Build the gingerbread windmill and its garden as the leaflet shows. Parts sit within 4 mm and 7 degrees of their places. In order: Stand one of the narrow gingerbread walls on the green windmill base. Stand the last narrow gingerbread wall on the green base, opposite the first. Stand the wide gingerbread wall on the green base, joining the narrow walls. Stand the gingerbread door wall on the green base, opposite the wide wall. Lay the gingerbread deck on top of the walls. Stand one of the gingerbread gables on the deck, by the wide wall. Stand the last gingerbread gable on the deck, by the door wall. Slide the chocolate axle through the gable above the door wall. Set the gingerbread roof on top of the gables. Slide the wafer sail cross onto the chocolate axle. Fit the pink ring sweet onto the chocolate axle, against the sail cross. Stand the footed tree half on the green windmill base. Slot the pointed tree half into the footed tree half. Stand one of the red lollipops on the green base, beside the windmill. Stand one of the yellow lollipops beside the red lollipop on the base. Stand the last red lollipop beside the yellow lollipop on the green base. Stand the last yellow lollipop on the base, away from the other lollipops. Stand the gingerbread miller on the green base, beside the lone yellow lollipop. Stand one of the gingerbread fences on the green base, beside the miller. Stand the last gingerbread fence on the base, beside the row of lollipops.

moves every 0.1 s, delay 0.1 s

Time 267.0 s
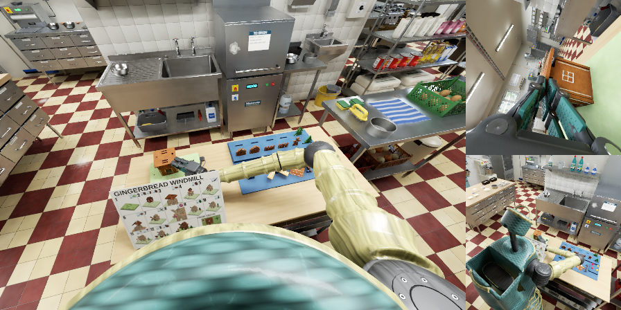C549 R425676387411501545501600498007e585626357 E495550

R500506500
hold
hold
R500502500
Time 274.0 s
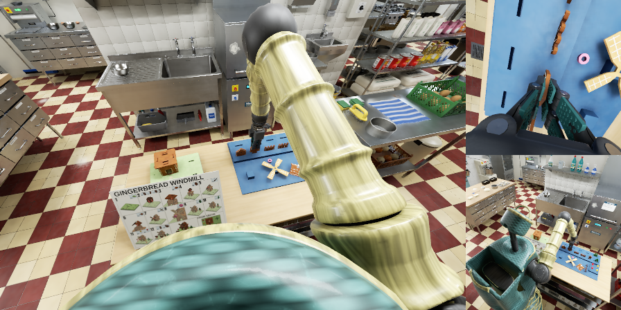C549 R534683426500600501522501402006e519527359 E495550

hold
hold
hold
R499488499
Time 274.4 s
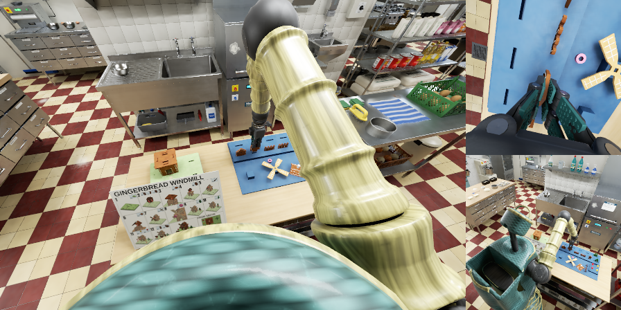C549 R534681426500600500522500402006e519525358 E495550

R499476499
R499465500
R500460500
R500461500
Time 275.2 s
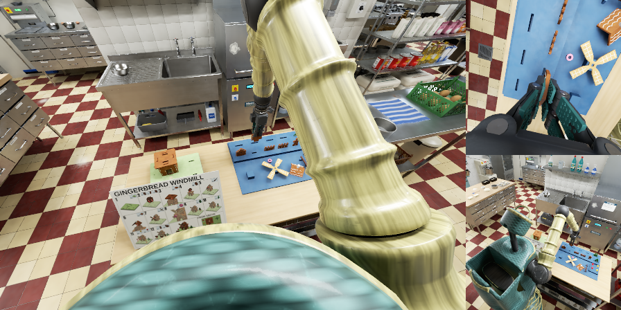C549 R534657426499600501522501402006e517508349 E495550

hold
hold
hold
B497500506
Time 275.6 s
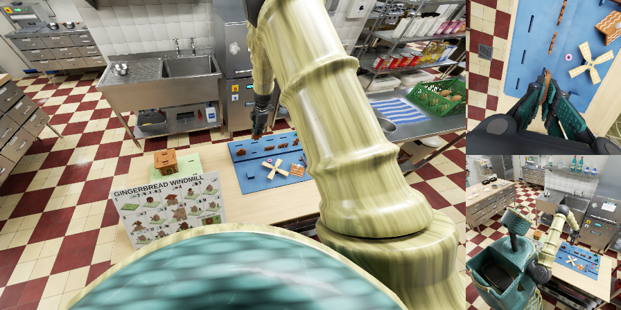C549 R534656426499600500522500402006e517507348 E495550

B492500517
B487500530
R497498498501499500500 B482499541
R496498499 B477499551
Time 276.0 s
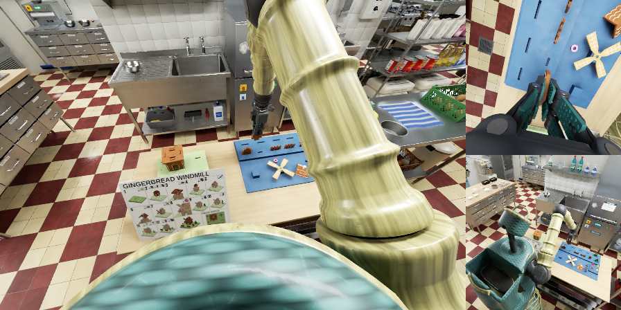C549 R534656426499600500522501402006e519507349 E495550

B473499558
B470498566
R500499499 B468498572
B466498574
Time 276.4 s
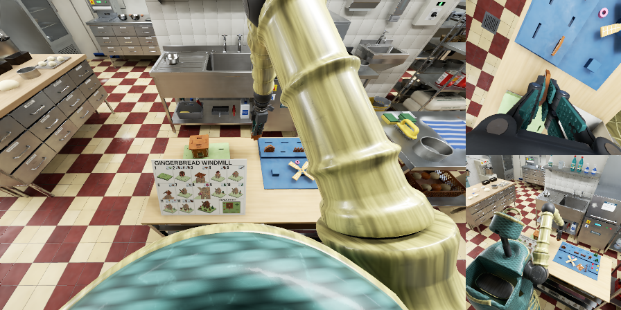C549 R533655426499600501522501403006e520507349 E495550

B466497576
R500499499 B466497575
B467498570
B469498565
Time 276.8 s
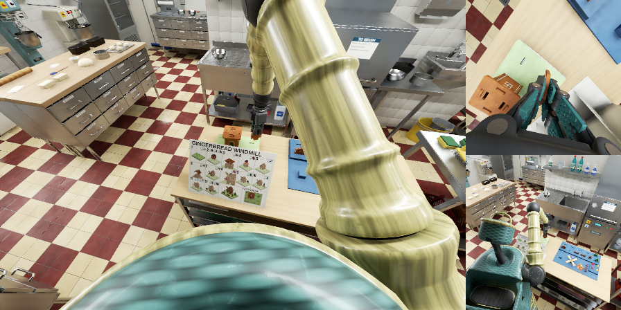C549 R533655426499600501522501403006e520507349 E495550

B472498561
B476499552
R501500500 B481499541
B486499532
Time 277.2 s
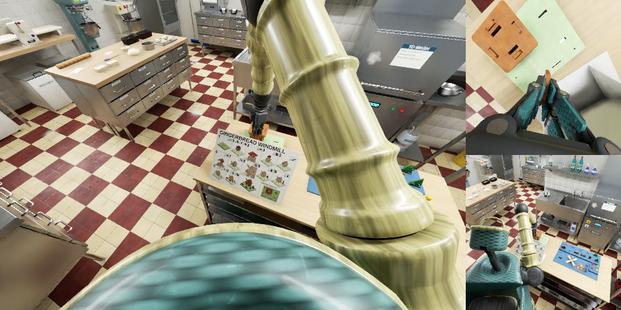C549 R534655426499600501522501403006e519507349 E495550

R502501501 B491499520
R502501501 B496499508
hold
R501500500
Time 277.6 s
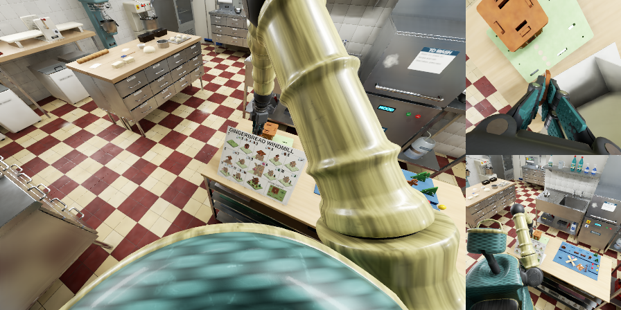C549 R534655426499600501522501403006e517507348 E495550

hold
hold
B500500500 E498499
E482496
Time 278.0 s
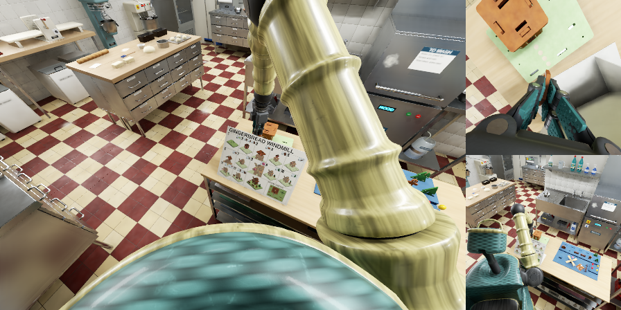C549 R534655426499600501522501403006e517507348 E495550

E452490
E419484
E397480
E393479
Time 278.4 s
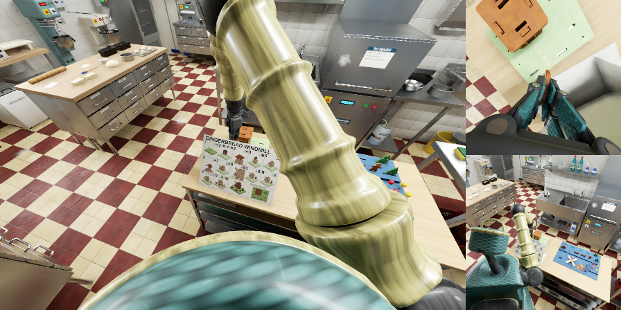C547 R490656428499600501544501410006e491508348 E483547

E409482
E441489
hold
hold
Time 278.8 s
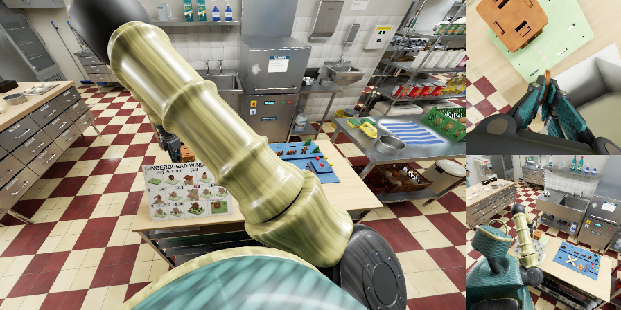C543 R420657410499600500573501432006e450509337 E461543

hold
hold
hold
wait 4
R508501514500506500500
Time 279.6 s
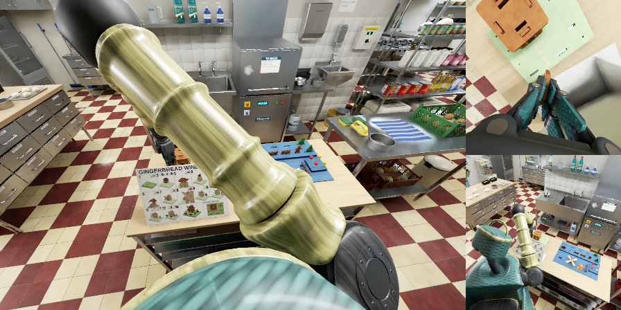C543 R417658409499600500575501433006e448509336 E460543

R516501530500512500500
R518501541499516500500
R514500547500518500500
R502496549501518500500
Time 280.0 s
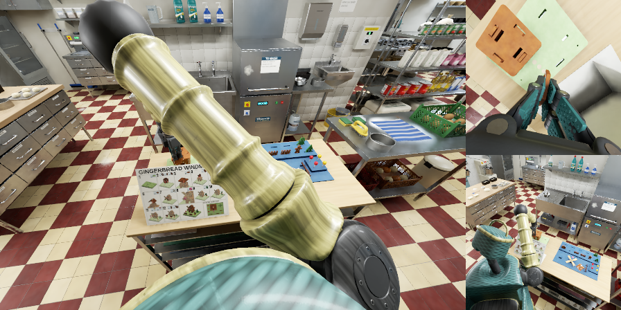C543 R423658423499600499560500420006e449513341 E460543

R490494548501518500500
R484498546501518499500
R484505543501518500500
R487509536501515500500
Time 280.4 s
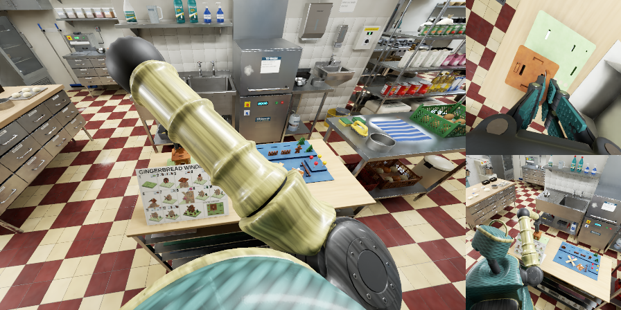C542 R419657444500600499536499407006e448526350 E460543

R490509527501511500500
R493506517501507501500
R495503510501504501500
hold
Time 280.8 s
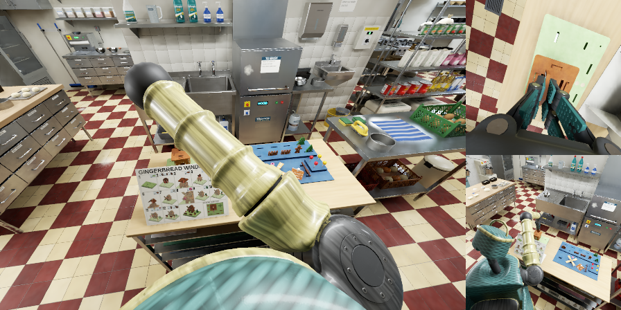C543 R415660455500600500521500402006e448539357 E460543

R499501500500501500500
R500500500
hold
hold
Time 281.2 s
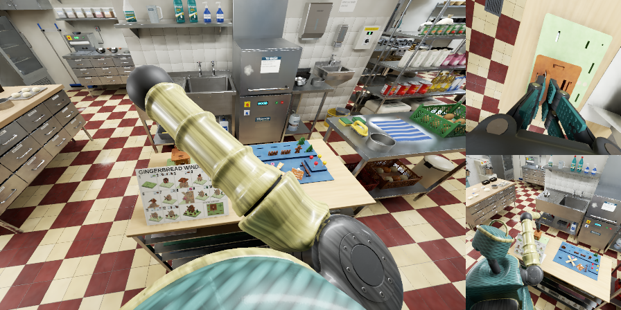C543 R415661456499600500520500402006e448541358 E460543

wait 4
R499501499
R499504499500499500500
R500505500
R500506500
R500507500
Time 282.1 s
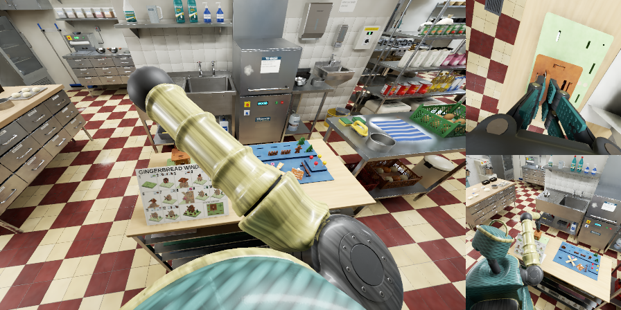C543 R415662456500600500521500402006e448542358 E460543

R500509499
R499510499
R499510499
R500506499
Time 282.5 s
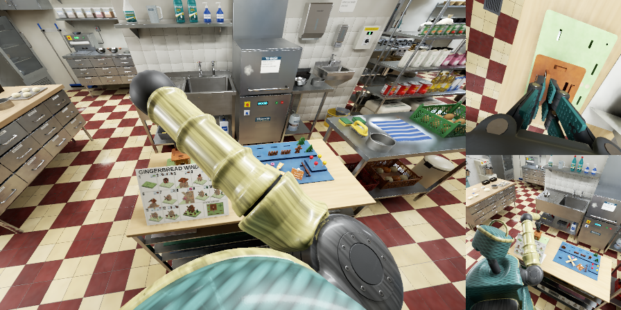C543 R414666455500600500521500402006e448545359 E460543

hold
hold
hold
hold
hold
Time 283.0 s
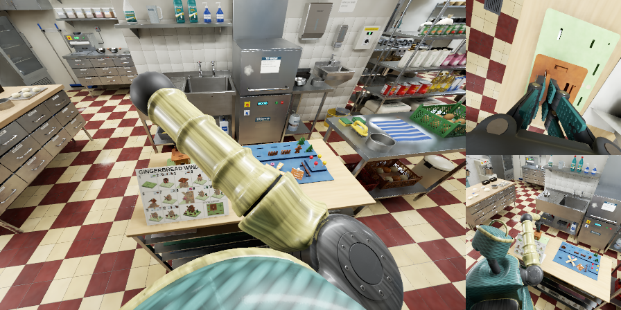C542 R414667456499600500521500402006e448545359 E460543

hold
R500503499500500500515
hold
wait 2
R500491500
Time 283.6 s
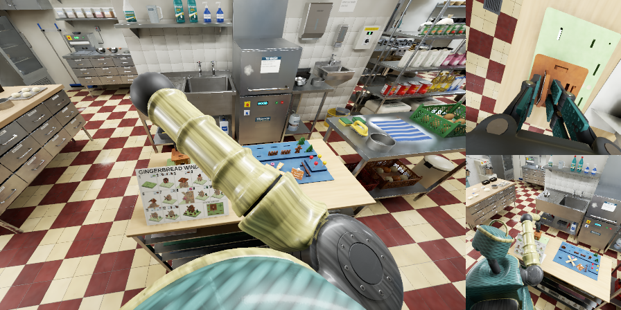C543 R414668455499600500521500402022e448545359 E460543

R500478500
R503472500500500500504
R510474501
R523481503
